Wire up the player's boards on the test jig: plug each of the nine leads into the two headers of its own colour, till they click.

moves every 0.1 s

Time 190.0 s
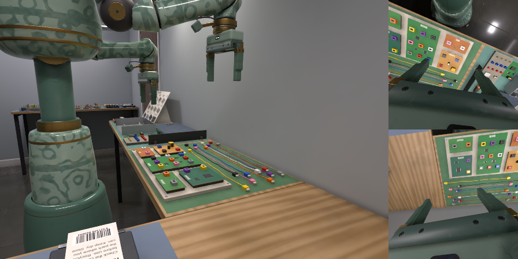C512 R522500420499600500445500584110e453457405 L451523493500600499445500584110e380463483

hold
Le499500505
Le499500514
Le498500518
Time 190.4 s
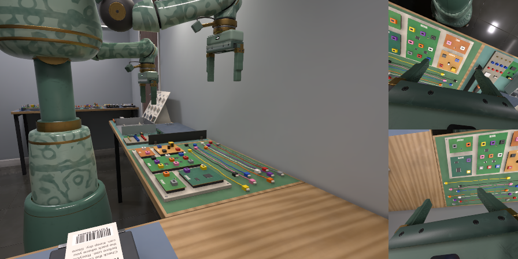C512 R522500420499600500445500584110e453457405 L451523493500600499445500584110e379463485

hold
hold
hold
hold
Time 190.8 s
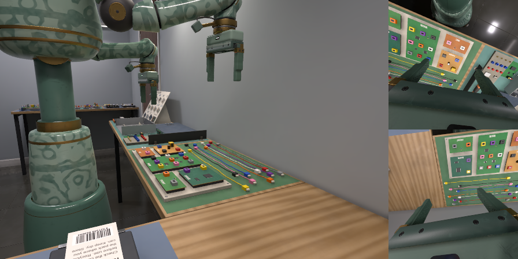C512 R522500420499600500445500584110e453457405 L451523493500600499445500584110e379463488

B503499495
B509497485
B516494473
B520492465
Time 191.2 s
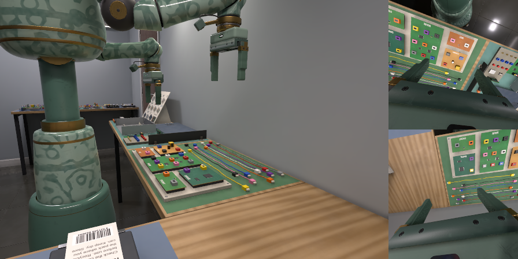C512 R526500414500600500450500587110e455457403 L458523490500600499450501586110e385463489

B521491463
B519493467
B513495477
hold
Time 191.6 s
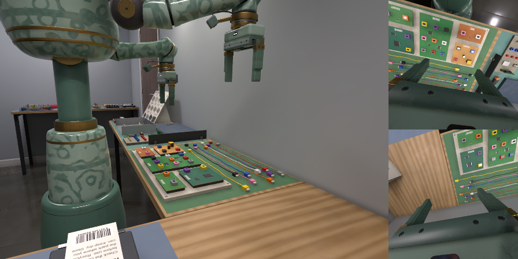C512 R532500404499600500457499590110e461457399 L472523486499600499457500590110e399463491

hold
R497498500
hold
hold
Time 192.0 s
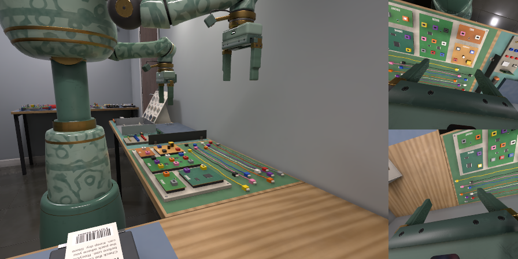C512 R531500404500600500457500590110e461457399 L471523486500600499457500590110e399463491

hold
hold
hold
R502499498495496500460 L501502505501498498500
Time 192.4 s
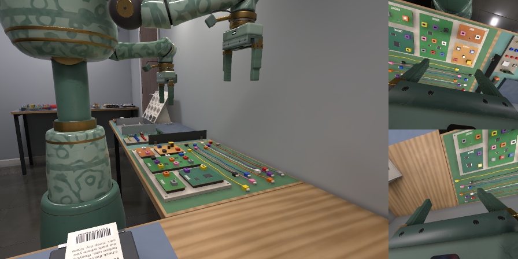C512 R532500404499600499457500590110e461457399 L471523486500600500457500590110e399463491

R506498495488491499460 L505505512502496496460
R512497491479485498460 L510509523503493492460
R517495488470479497460 L513512533505490489460
R521491484463476495463 L517513544506489485460
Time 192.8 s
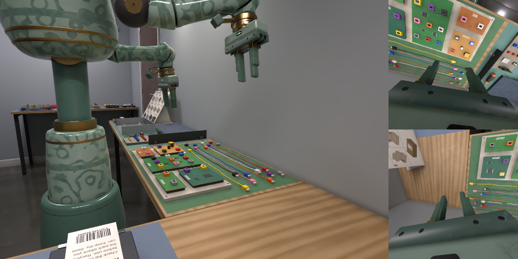C512 R538499400508594465437531571025e464456398 L475527497512599506446501584052e398463496

R524487482459475494500e507498494 L521512552507488481460
R526481482458476492500e506499491 L524507556508490478488
R528475484458477490500e504500490 L527501556509492477500
R528469488458477488500 L528494554509496476500
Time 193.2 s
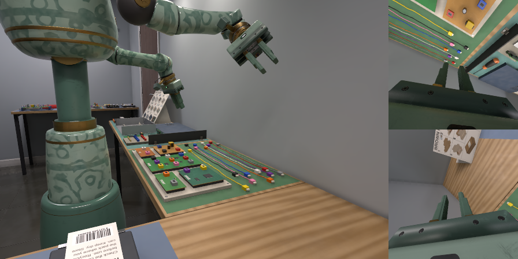C512 R549490392538555426428568513025e467455396 L486530521539589521437509577025e395461507

R527464494458478487500 L529488552509499475500
R525459502458479485500 L529481548508503474500
R522455509458479483500 L529475542507506474500
R518453517460479481500 L528470534507510475500
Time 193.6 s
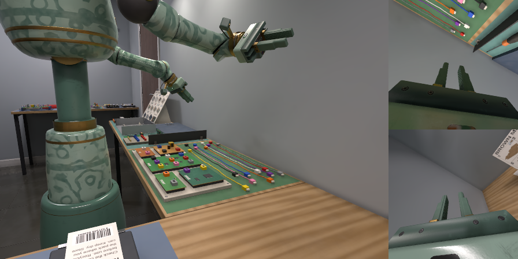C512 R560472395568494427452571448025e469456390 L497522541569567528447522582025e393458517

R513454525461480480500 L527466526506513476500
R506455533463480478500 L524464516504517477500
R500457539464479477500 L521463508503520479500
R492461544465478476500 L515464498502524483500
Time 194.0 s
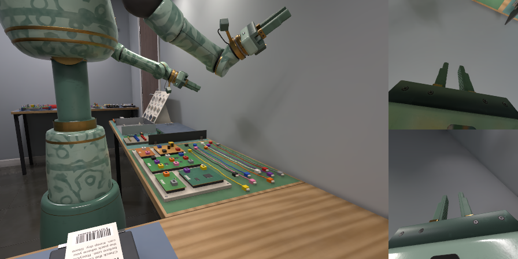C512 R562453410573440469494540408025e473454384 L507507547591540510477528593025e394453528

R485465549466478474500 L510466489500527486500
R476470552467477473500 L505468479498531489500
R469476553467476472500 L500470471497534492500e519470527
R463484552468475471500 L494473463497536497500
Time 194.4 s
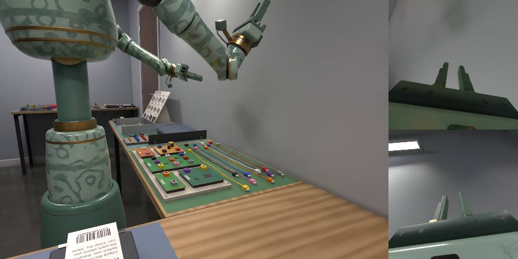C512 R550442432543414527533487406025e480450378 L509494537591526467525531592025e400440542

R458491550470475470500 L489475457497538501500
R453497545472475469500 L485477457498538505500
R451503539473474468500 L481480459500538509500
R450509532475474467500 L479482463502537513500
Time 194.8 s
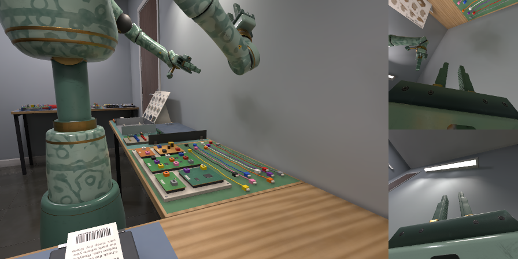C512 R530443451487427567544435438025e489443378 L503484519559531425565537566025e411428548

R452513525476473466500 L479483468504535515500
R455516516477473465500 L480483474508532517500
R460519508479473464500 L482482479512530518500
R468520500480472464500 L486479485516528518500
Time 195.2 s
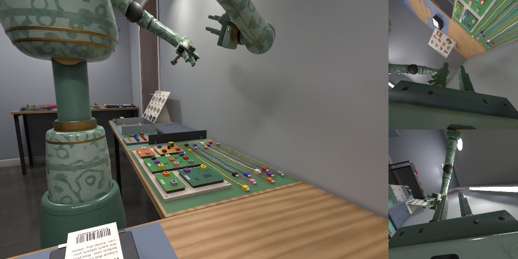C512 R512451456432471568518404477025e498432381 L495477509511550414578549538025e425415547

R477519494481472464500 L490477491520525517500
R488517488483472463500 L496474496525522515500
R498514484484471463500 L501470501530520513500
R510507482484471463500 L506466506533518509500
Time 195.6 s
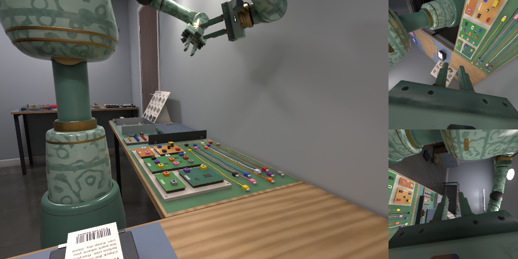C512 R509459451411529535469405500025e506416388 L495466508474576440578553534025e440398540

R520501481484471463500 L510463510534515506500
R530492482485471462500 L514460513536513503500
R538483485485471461500 L517455515537511500500e518458466
R545471489485472461500 L519450516537510497500e513461467
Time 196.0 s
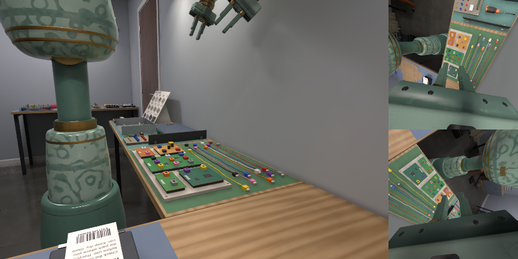C512 R521457444431573495427431497025e510396397 L500451514464592483582539542025e450379527

R548461493485473462500 L521447516537509494500e509463467
R549451499485473463500 L520449515535508493500e507469468
R546444505485475464500 L518455513532507493500e505477472
R540447509487478468500 L513472512526505495500e505490479
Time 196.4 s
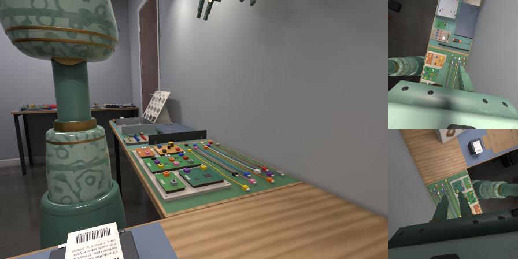C512 R545436443494591459406481472025e507375407 L509429521474589538589507545025e453366514

R532458510488481473500 L508491510519503497500
R522483506489487481500 L503512509513502500500
R514507501491492487500 L500525508509501502500e505520497
R508526496492496493500 L498528506506501502500e505523502
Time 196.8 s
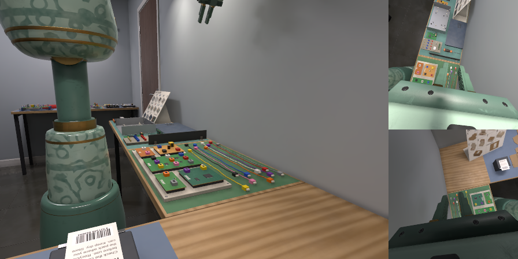C512 R554432444525581448410500457025e503370412 L510435525474580554590500544025e456369510

R504531494494499496500 L498524504505500502500
R501526494496500498500 L498518503
R500517496497500499500 L498511502502500500500
hold
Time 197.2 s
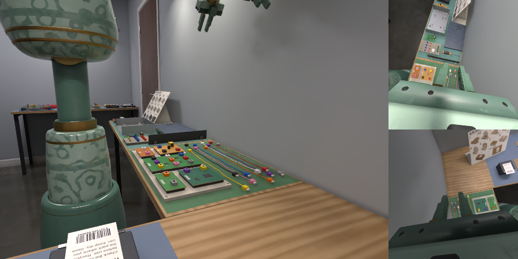C512 R555442442527577443410500457025e503377415 L509442526473577557590500544025e457376510

R499502500
hold
hold
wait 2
R498499500
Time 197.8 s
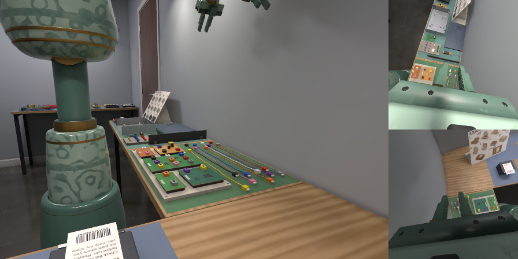C512 R555442442527577443410500457025e503377415 L509442526473577557590500543025e457376510

R498498499 L498499499
hold
hold
R499500500
hold
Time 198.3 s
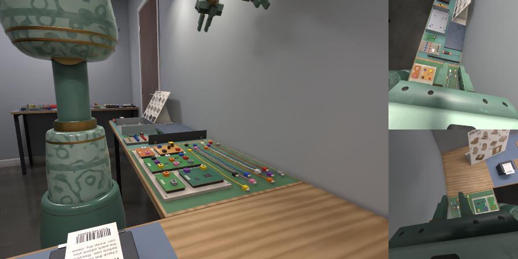C512 R555442442527577443410500457025e503377415 L509442526473577557590500543025e457375510

R499501500 L500501500
R500504500e499501502 L499504500e500507501
R500509500e499506502 L499509500e500511501
R499514500e500512500 L499515500e500515500
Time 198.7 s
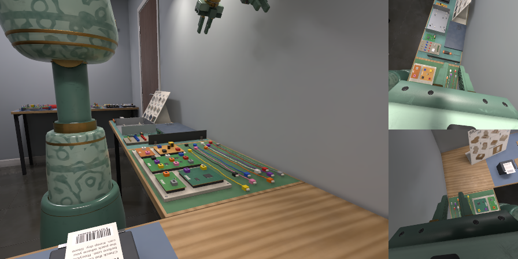C512 R555444442527577443410500457025e503378415 L509444526473577557590500544025e457378510

R499518500e500517500 L500519500e500517499
R500523500e500521500 L500523500e500521498
R500524500e500522500 L500523500e501522499
R499520500e500519500 L499519500e500519500
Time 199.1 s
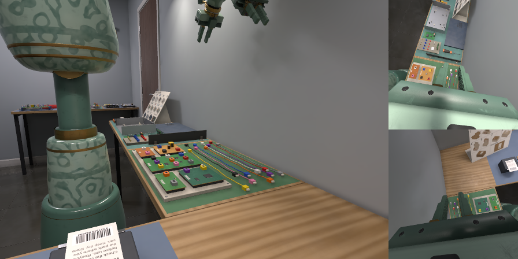C512 R555454442527577443410500457025e503387416 L509455526473577557590500544025e457387510

R499518500e500518499 L499518500e500518500
R499521500e501521499 L499522500e500522500
R500521499e501520499 L499521499e501521500
R500517499e501517500 L500517500e500517500
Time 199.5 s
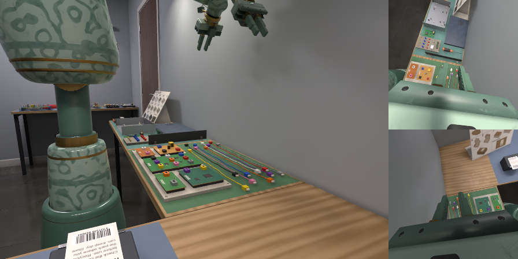C512 R555463442527577443410500457025e503396415 L509463526473577557590500544025e457395510

R500518500e501517500 L500517500e500518500
R499518500e501517500 L499517499e501518500
R499516500e501515500 L499516500e501516500
R500514500e501514499 L499515500e500515500
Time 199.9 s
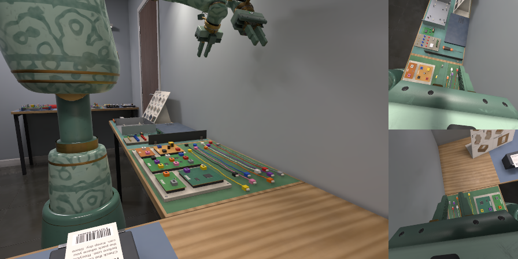C512 R555470442527577443410500457025e504403415 L509470526473577557590500544025e458402510

R500518500e501517499 L499518500e501518500
R499520499e501519499 L499519500e501519500
R499520500e502519499 L500520500e500519500
R499521500e502520499 L500521500e501521501
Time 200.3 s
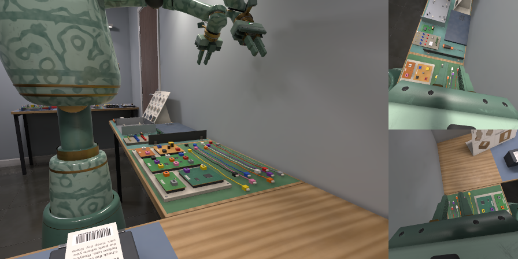C512 R555479442527577443410500457025e504411415 L509479526473577557590500543025e458410511

R500519500e502518500 L500519499e501520501
R500516500e501515500 L499516500e501516501
R499518500e502517499 L499518500e501517501
R499519500e502518499 L499520500e501519502
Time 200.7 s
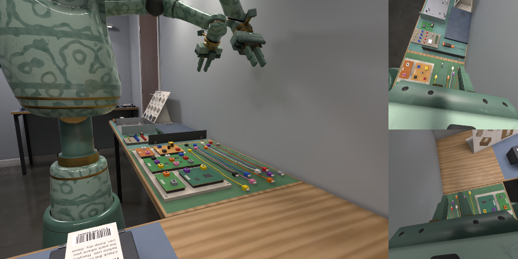C512 R555486442527577443410500457025e505418415 L509486526473577557590500544025e458418511

R500518500e502517499 L499518500e501518502
R500520500e503518499 L499519500e501518502
R499519499e503518499 L499519500e502518501
R499518499e503517498 L500518500e502518501
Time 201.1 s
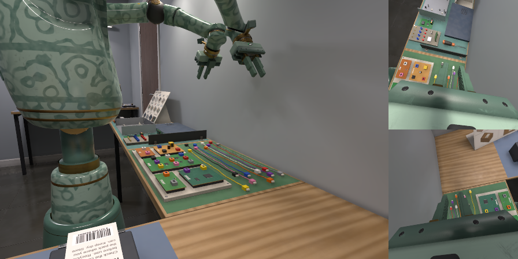C512 R555496442527577443410500457025e506426415 L509496526473577557590500544025e459425512

R499516499e503516498 L500516499e501517502
R500512500e502512499 L499512499e501512502
R499507500e501507499 L499507500e502508501
L499502500
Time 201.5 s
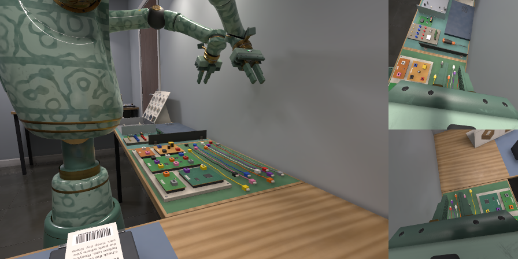C512 R555500442527577443410500457025e507431414 L509500526473577557590500544025e459430513

hold
hold
hold
hold
hold
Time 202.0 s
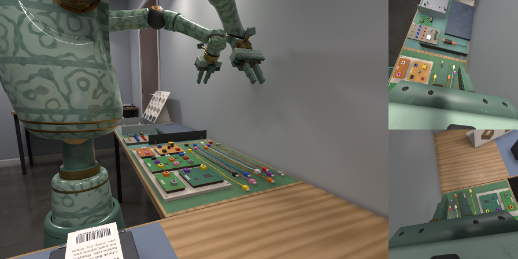C512 R555500442527577443410500457025e507431414 L509500526473577557590500544025e459431513

R500503500 L499503500
R500508500e501507500 L499508500e502508500
R500513500e502512499 L500514500e502512500
R500518500e503516499 L500518500e503517502
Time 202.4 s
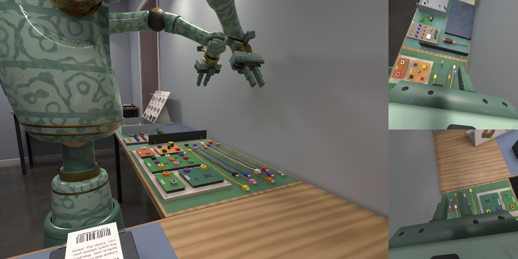C512 R555503442527577443410500457025e507434414 L509503526473577557590500544025e459434513

R500521500e504519499 L501520500e502519502
R499526499e505522499 L500525500500500501500e503523503
R499528500e505523500 L499528500e504524503
R500526500e505523500 L499527500e503522504
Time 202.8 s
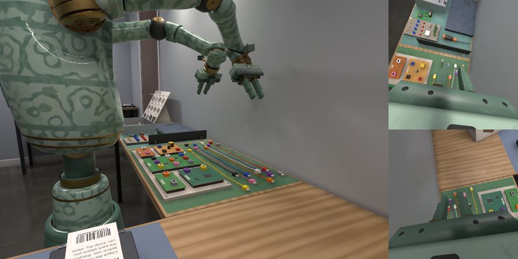C512 R555515442527577443410500457025e509443414 L509514526472577557590501543025e461443515

R500523500e505521499 L500524500e503520505
R500521500e505519498 L500521500e503519505
R499523500e506521499 L499523500e503520505
R499523500e506521499 L499523500e503520506
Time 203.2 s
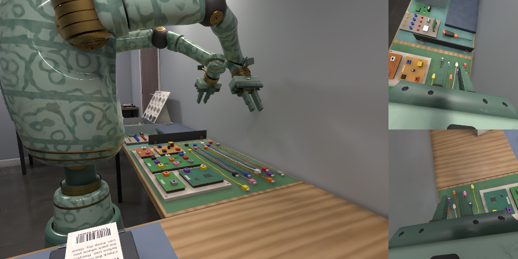C512 R555525442527577443410500457025e512452414 L509525526472577557590500543025e462452516

R499521500e506519499 L500521500e503519505
R500521499e506518499 L500520499e503518505
R500522499e506519499 L499522499e504519505
R500524500e507521499 L499524500e504521506
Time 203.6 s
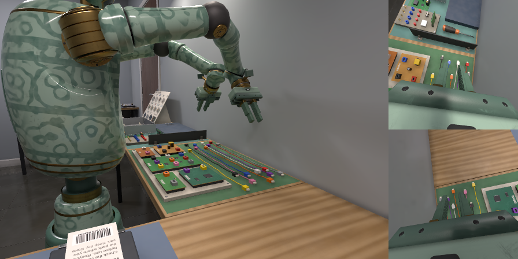C512 R555535442527577443410500457025e514461413 L509535526472577557590500543025e464460519

R500523500e507521499 L500523500e504520506
R499521500e507520498 L500521500e504519506
R499518500e506517499 L499519500e504517506
R499521499e507519499 L499521500e504518506
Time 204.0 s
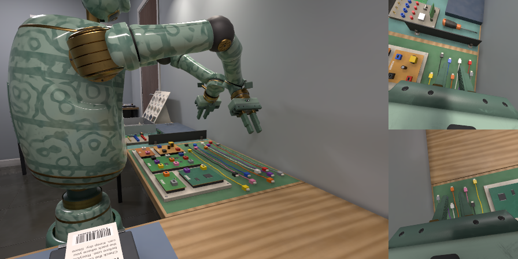C512 R555544442527577443410500457025e517469413 L509544526472577557590500543025e465468521

R500521499e507519499 L499521500e504518506
R500518500e507517499 L500518500e504516506
R499518500e507517499 L500518499e504516506
R498520499e508519499 L499520499e505518507
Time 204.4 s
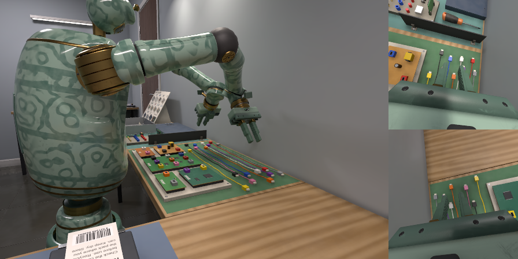C512 R555553442527577443410500457025e520477412 L509553526472577557590500543025e467476524

R499518500e508517498 L499518500e504517508
R499513500e507514498 L499514500500500500500e503513507
R499508500e504509498 L499508500e502507504
R499503499 Le501503501
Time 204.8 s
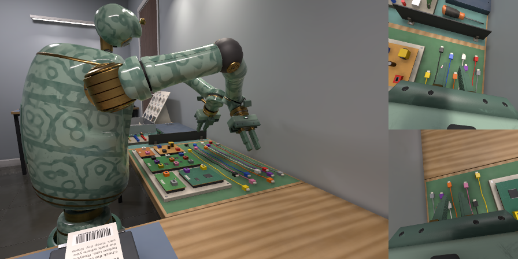C512 R555559442527577443410500457025e523483411 L509559526472577557590500543025e469482526

hold
hold
R500501500
hold
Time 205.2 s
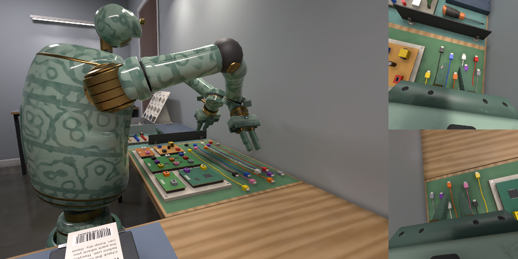C512 R555559442527577443410500457025e523483411 L509559526472577557590500543025e469482526

hold
R501499501 L501499500
R505498502 L505497503500500499486
R512500503500499500500 L512498507
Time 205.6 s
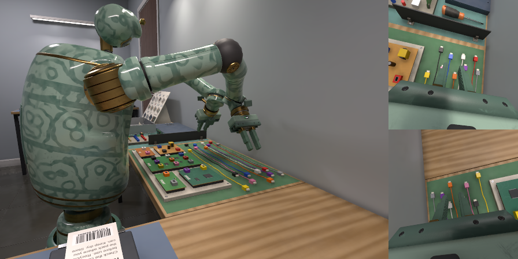C512 R556558442527577443410500457025e523483412 L510558527473577557590500543014e469482526

R518503506 L519502510500499500500
R520512508500499499500 L522512510
R519523509500498499500 L523521510500499500500e510532492
R515529507e503533509 L518528508500499499500
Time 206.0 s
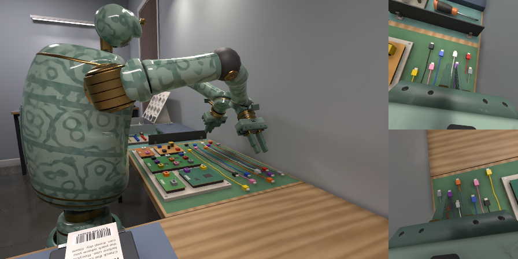C512 R564564446528577443410500456025e523489417 L519563531471577557589500545011e472490522

R510530506500498500500 L513531504
R505524503 L508525501
R502515502501499499500 L503516500
R500507502 L500508499
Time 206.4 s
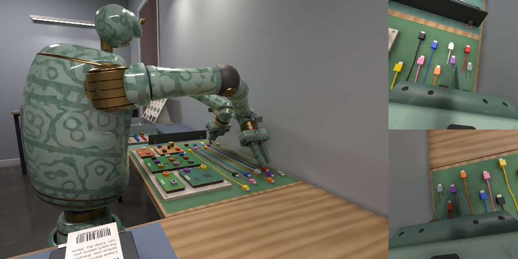C512 R567573447529577443411500454025e523499419 L523573532471577556589500545011e475500519

L500503499
hold
L499500500
R500499499
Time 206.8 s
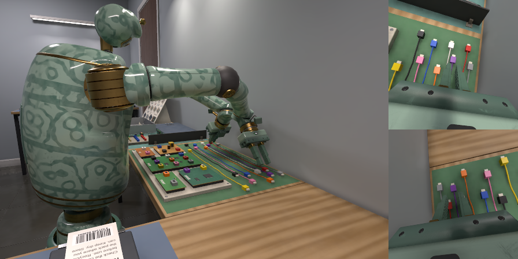C512 R567574448530577444411501454025e523500419 L523574532472578556589500545011e475501519

R502503493495500498500 L499506502501499501500
R504507486488500494500 L498515505503498501500e501519497
R505511485486500493500e494519513 L498519505504498502500e501524495
R505512487488500494500e495522510 L498516504504499502500e501521493
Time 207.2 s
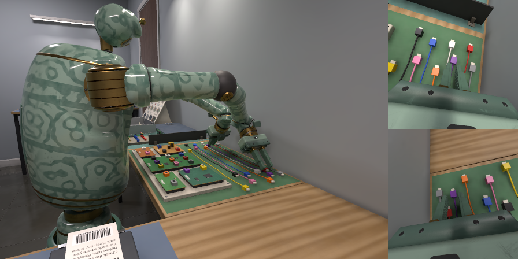C512 R569577443534567434411500454025e522504423 L522580534469575558588500547011e475507518

R504512490493500496500 L499510502
R502510494497500498500 L499505501
R501507498
hold
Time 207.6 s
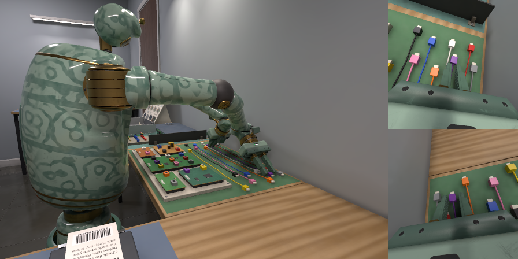C512 R570581440537561430411501454026e520509425 L522581534468573560588500547011e476510516

hold
L499502501
L499500501
hold
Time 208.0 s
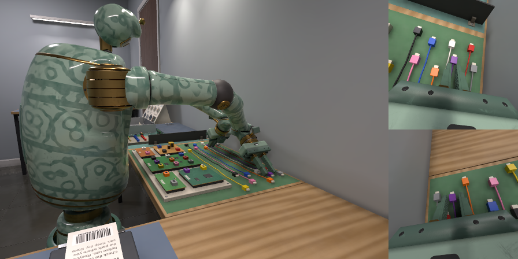C512 R570581440536561430411500454026e520510425 L522581534468573560588500547010e476510516

L499501501500500500512
hold
hold
hold
hold
